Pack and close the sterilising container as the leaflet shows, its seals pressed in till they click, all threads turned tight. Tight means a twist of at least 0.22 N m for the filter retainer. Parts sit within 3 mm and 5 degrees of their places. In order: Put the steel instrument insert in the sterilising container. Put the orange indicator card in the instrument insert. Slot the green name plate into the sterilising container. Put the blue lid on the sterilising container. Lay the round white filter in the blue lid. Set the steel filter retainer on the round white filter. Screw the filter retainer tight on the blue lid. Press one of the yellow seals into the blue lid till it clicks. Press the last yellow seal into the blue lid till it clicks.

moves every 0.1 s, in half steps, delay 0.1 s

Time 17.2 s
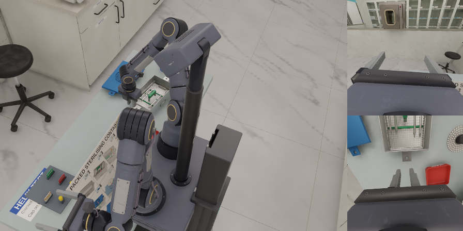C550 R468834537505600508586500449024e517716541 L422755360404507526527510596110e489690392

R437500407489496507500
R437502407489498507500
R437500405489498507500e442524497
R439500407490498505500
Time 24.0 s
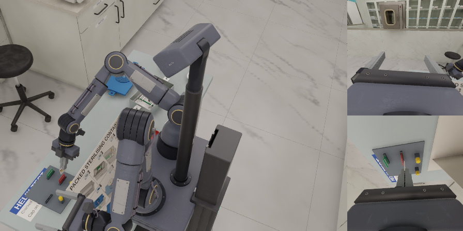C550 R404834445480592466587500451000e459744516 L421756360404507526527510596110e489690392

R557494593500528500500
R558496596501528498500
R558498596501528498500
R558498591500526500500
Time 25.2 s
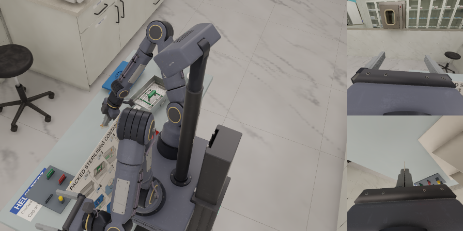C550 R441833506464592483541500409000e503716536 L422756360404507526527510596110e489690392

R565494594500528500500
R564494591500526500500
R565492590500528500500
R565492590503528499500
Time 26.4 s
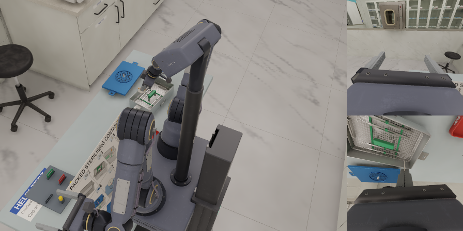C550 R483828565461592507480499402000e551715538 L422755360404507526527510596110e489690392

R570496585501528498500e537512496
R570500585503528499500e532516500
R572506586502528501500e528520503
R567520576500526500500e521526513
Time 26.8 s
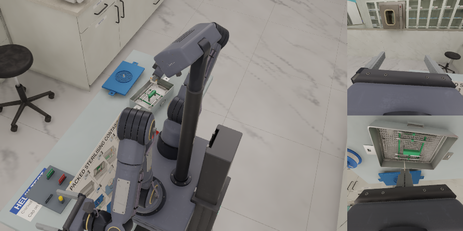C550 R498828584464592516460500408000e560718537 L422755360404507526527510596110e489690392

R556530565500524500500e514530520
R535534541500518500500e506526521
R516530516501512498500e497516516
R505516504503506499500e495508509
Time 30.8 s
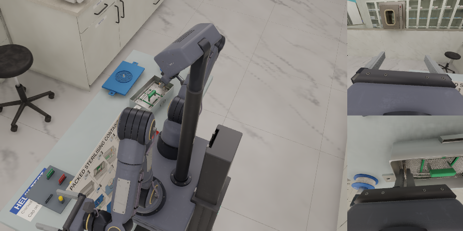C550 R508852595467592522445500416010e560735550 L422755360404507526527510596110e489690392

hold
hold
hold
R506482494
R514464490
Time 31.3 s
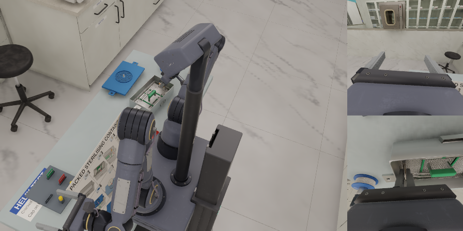C550 R508852595467592522445500416006e560735550 L422755361404507526527510596110e489690392

R517454487
R516448484500500500540
R508444477499500497540
R495440465497498497540
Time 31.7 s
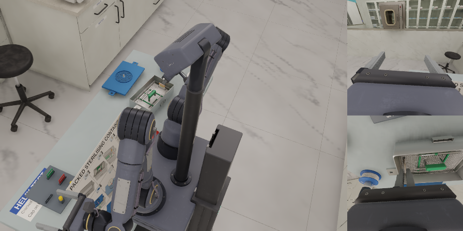C550 R512842593467592522445500417007e563729544 L422755360404507526527510596110e489690392

R466452444496496494540
R439468431496496494529
R422480425496496494500
R418490424496496492500
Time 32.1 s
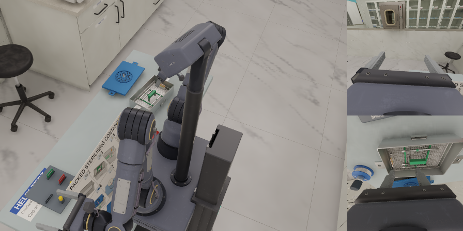C550 R503833580471594518447500415058e556717537 L422755360404507526527510596110e489690392

R418496424496498492500
R416500423496498494500
R414502424496496494500e422490499
R413502422494496494500
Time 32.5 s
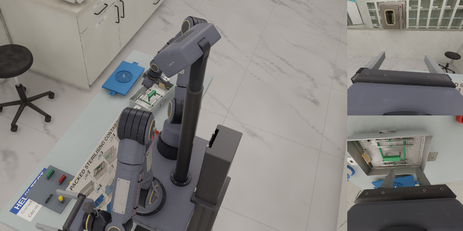C550 R485833564475596515449500414058e538710535 L422755360404507526527510596110e489690392

R415504420494496492500
R417504421496496492500
R415504420496496494500
R416504419496496494500
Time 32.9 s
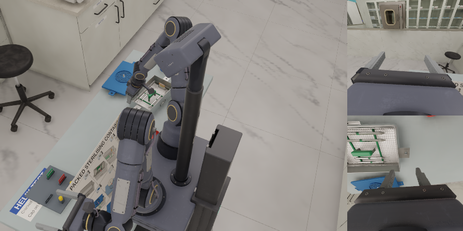C550 R467834548480597511451500413058e521709534 L422755360404507526527510596110e489690392

R421502420496496494500
R423502417496498494500e432516489
R425502417496498494500e434520490
R425502417496496494500
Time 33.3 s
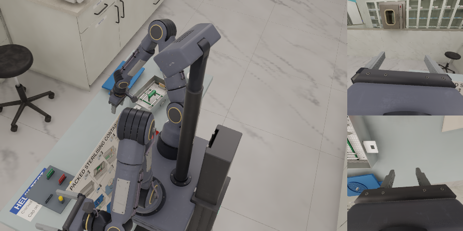C550 R450835531485599508453500412058e505712532 L422756360404507526527510596110e489690392

R425500415496496494500
R427500416496496492500
R430500415498496493500
R430498415498496495500
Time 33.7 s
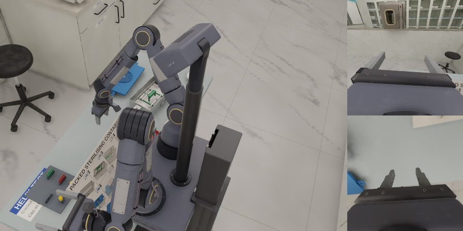C550 R434835513490599505456500410058e489717528 L421756360404507526527510596110e489690392

R430498413496496494500e438532471
R431498411496496494500e437536468
R433498412496496494500e438536460
R434496410498498495500e440536452
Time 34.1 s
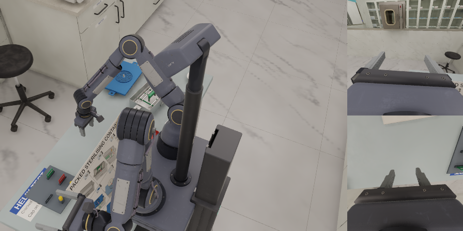C550 R418835494495600502458500409058e475724521 L421755360404507526527510596110e489690392

R436498409499498497500
R435498410
R436498409
R440500410
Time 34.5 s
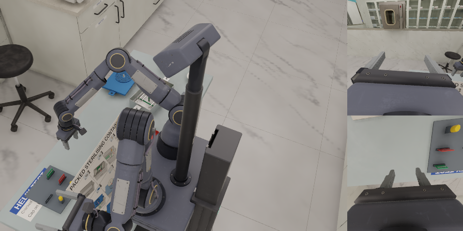C550 R404835474497600502459500409058e463731508 L421756360404507526527510596110e489690392

R440506408
R442512410
R447524414e463566428
R456534426
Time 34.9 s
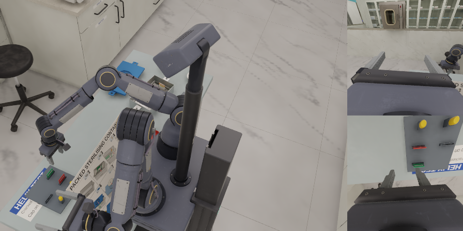C550 R391837455497600502459500409058e453741492 L421756360404507526527510596110e489690392

R472536457
R488530479
R498518495
R500506500
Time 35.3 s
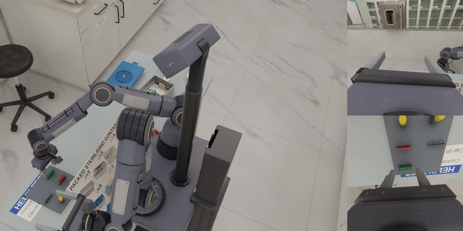C550 R385844446497600502459500409058e448753482 L421756360404507526527510596110e489690392

hold
hold
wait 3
R505498504
hold
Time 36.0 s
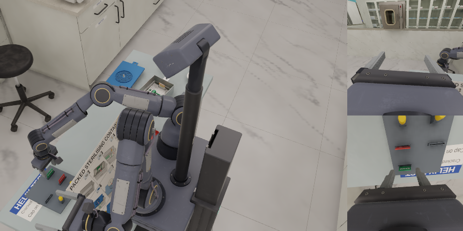C550 R385845446497600502460500409058e448753482 L421756360404507526527510596110e489690392

hold
hold
R502518501
R502536501
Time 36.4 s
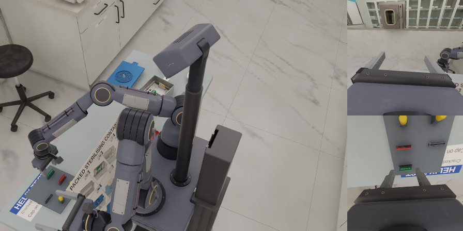C550 R385845446497600502459500409058e448753482 L421756360404507526527510596110e489690392

R501542503
R501534503
R501518503
R502506501
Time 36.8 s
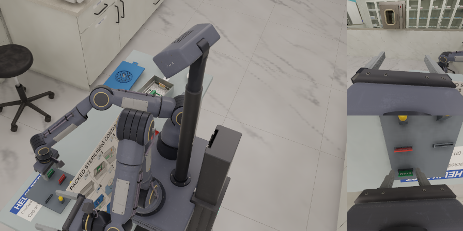C550 R385853446497600502460500409058e447758481 L421756360404507526527510596110e489690392

hold
R502498501500500500496
hold
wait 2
R502498501499500502496
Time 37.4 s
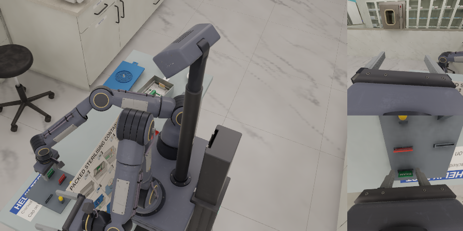C550 R385854446497600502460500409054e447759481 L421756360404507526527510596110e489690392

hold
R502498501500502500496
hold
R502498501500500500496
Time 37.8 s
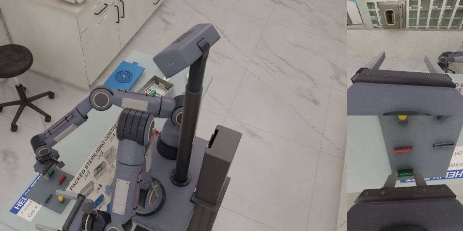C550 R385853446497600502459500409046e447759481 L421756360404507526527510596110e489690392

hold
R504498501500500500496
hold
R502498501500500500496
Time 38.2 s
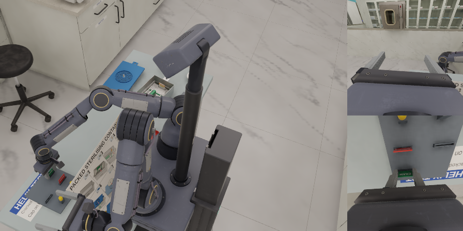C550 R385854446497600502459500409040e447759481 L421756360404507526527510596110e489690392

hold
hold
hold
R502484501
R503466503
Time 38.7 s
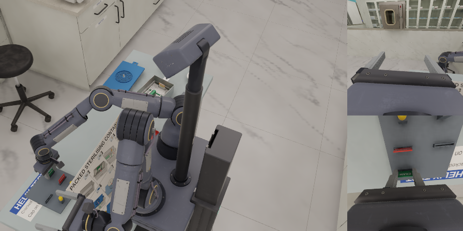C550 R385853446497600502459500409039e447759481 L421756360404507526527510596110e489690392

R506444506
R513428513
R526420530
R540420550e530426561
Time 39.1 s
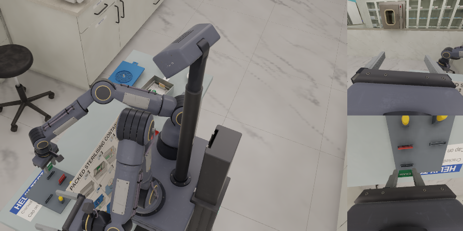C550 R387841448497600502459500409039e449751483 L421756360404507526527510596110e489690392

R555438567
R563456576
R570466581
R572474581
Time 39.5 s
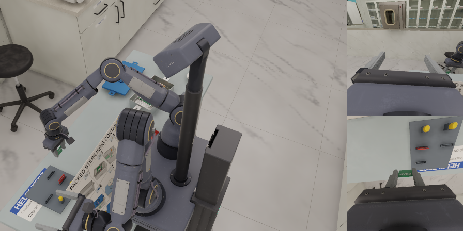C550 R398829463496600502459500409039e457735497 L421756360404507526527510596110e489690391

R574480580
R574482580
R575484578e562464559
R579486580
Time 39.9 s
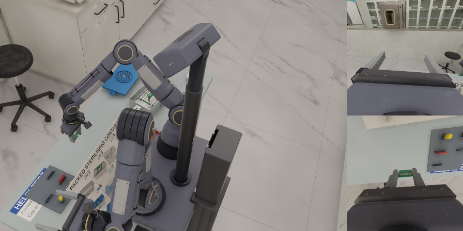C550 R414824480497600502459500409039e470723510 L421756360404507526527510596110e489690391

R579488580
R578488575
R580488576501502498500
R582488575500504500500
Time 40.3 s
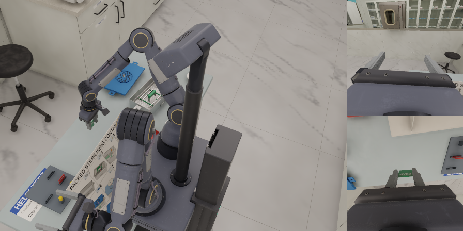C550 R430822497497600501459500409039e485715521 L421756360404507526527510596110e489690392

R581490572500504500500
R583492573501504498500
R584492571501504498500
R586492571500504500500e583480511
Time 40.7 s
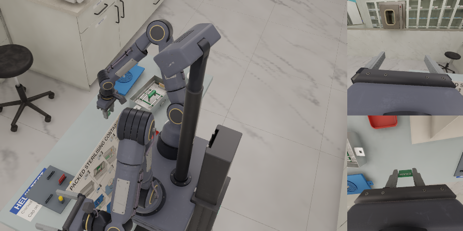C550 R448820513497600501456500410039e502708526 L421756360404507526527510596110e489690392

R586494569500504500500
R586496569500504500500
R589498568500506500500
R588502566
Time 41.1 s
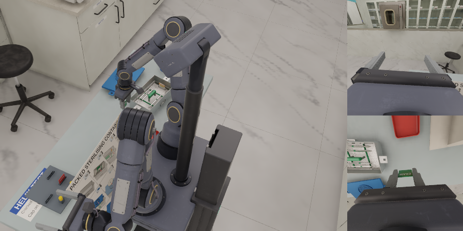C550 R466819528497600501453499412039e520704527 L422755360404507526527510596110e489690392

R589504566501504498500
R588506566501504498500
R589512566501506498500
R588516564
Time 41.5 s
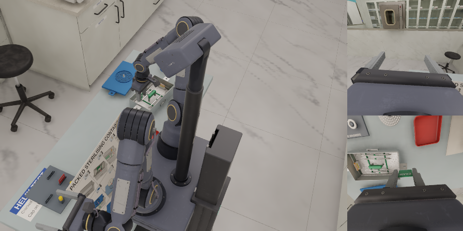C550 R485820542497600501450499413039e531701523 L422755360404507526527510596110e489690392

R589520562502504501500
R589526562502504501500
R582538557500504500500
R576548555501504498500
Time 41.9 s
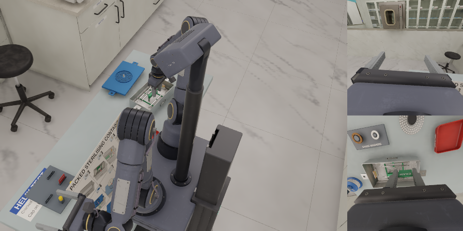C550 R503826555497600501447499415039e536702524 L422755360404507526527510596110e489690392

R552556539501504498500
R530560525
R510552514
R501538504
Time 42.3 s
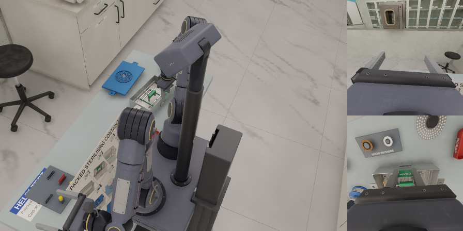C550 R513838563497600501446499416039e537709534 L422755360404507526527510596110e489690392

R498518499502500501500
R498504499
hold
hold
hold
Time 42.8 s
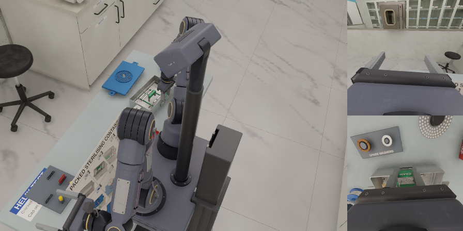C550 R513842564497600502445500416039e535712538 L422755360404507526527510596110e489690392

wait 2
R499500496
hold
R499498497
hold
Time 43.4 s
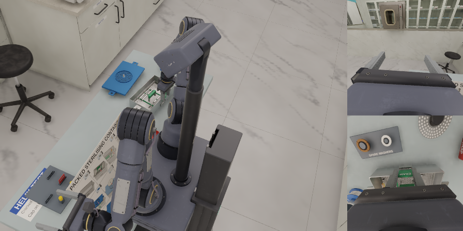C550 R513842563497600502445500416039e535712538 L422755360404507526527510596110e489690392

hold
R497512501e502512511
R495524502
R492528504500502500500
R495522502
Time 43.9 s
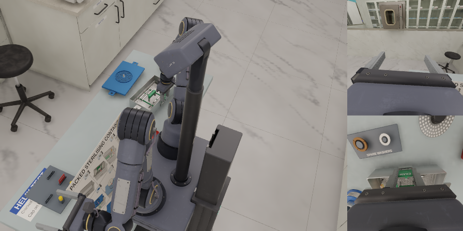C550 R512845564497600502445500416039e535714540 L422755360404507526527510596110e489690392

R498520499
R500518500
R500516500
R500520500
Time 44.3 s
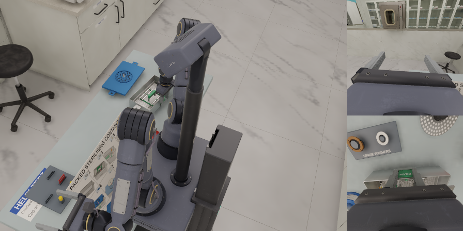C550 R511849564497600502445500416039e533717543 L422755360404507526527510596110e489690392

R500514500
R500502500
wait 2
R500500500500500500513
hold
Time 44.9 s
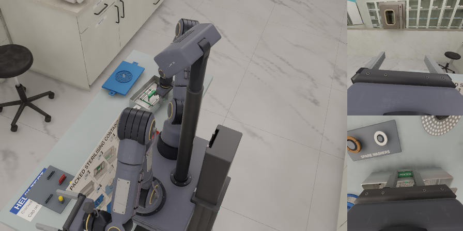C550 R511851564497600502445500417039e532719545 L422755360404507526527510596110e489690392

hold
R501500498
hold
hold
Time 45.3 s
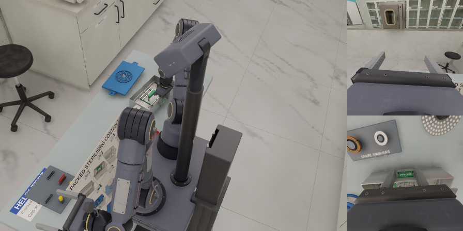C550 R511852564497600502445500417052e532719545 L422755360404507526527510596110e489690392

hold
hold
hold
hold
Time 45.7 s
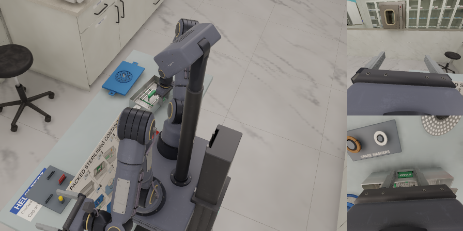C550 R511852564497600501445500417052e532719545 L422755360404507526527510596110e489690392

hold
hold
hold
hold
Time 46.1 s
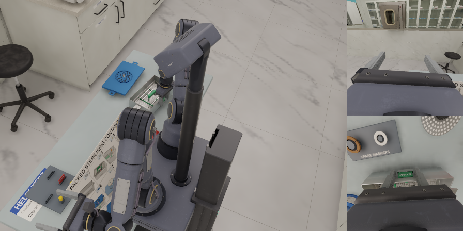C550 R511852564497600501445500417052e532719545 L422755360404507526527510596110e489690392

hold
hold
hold
R503488497
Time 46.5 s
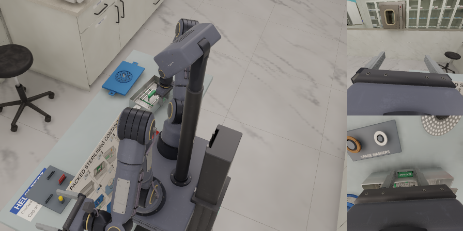C550 R511852564497600501445500417052e532719545 L422755360404507526527510596110e489690392

R506474494
R509458492
R506448496501502503482
R489444507502506505500
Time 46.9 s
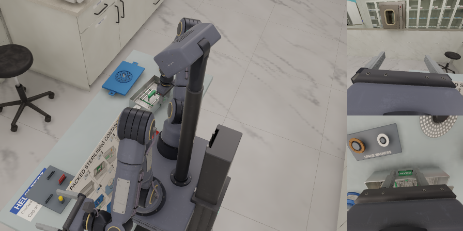C550 R512847563497600502445500417052e534715541 L422755360404507526527510596110e489690392

R467446523506508508500
R442456541507510511500
R424468555509512511500
R416482560511514512500
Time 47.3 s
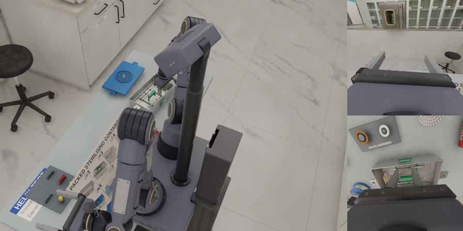C550 R506836568492600506440500420034e536710535 L422755360404507526527510596110e489690392

R416490562511514512500
R413494563511514512500
R416498560511512512500
R419504559511512512500
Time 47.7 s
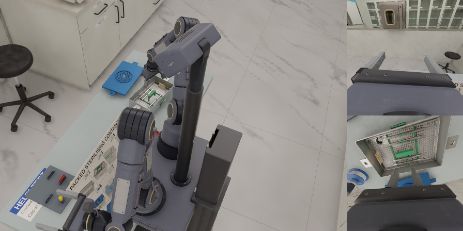C550 R487833582485598514432500426034e529714540 L422755360404507526527510596110e489690392

R416506562513512513500
R416510562513514511500
R418514561513514511500
R426520557513512511500
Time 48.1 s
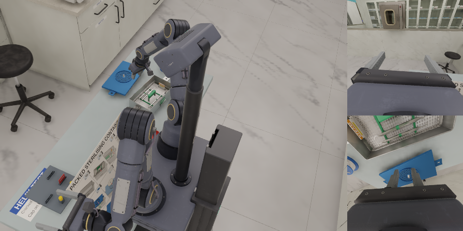C550 R469835595478595524426500433034e518720545 L422755360404507526527510596110e489690392

R439526549512510508500
R461526535508508507500
R478522520505506504500
R495512509
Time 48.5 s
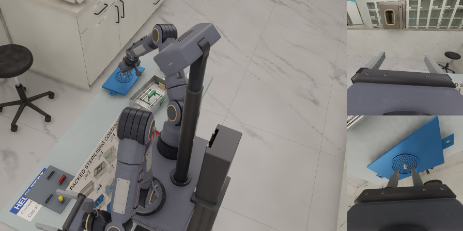C550 R456841606475591532421500439034e507729549 L421755361404507526527510596110e489690392

R499502502502500501500
R503500499
hold
hold
